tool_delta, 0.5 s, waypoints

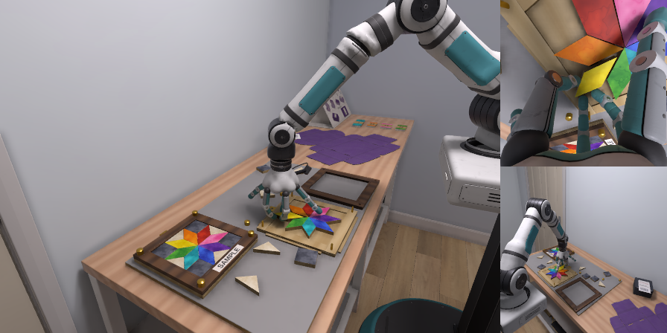R 77 480 749, 0 100 0, -41 0 -91, 27, tips 0 -22 147, 109 -35 133, 13 17 146, -13 17 147, -113 -37 129. Base. Camera 520, -1 40 92, 100 3 0

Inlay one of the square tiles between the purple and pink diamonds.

R515495500500500499499t500500500i504499496m500500500r500500500l500500501 B499500500
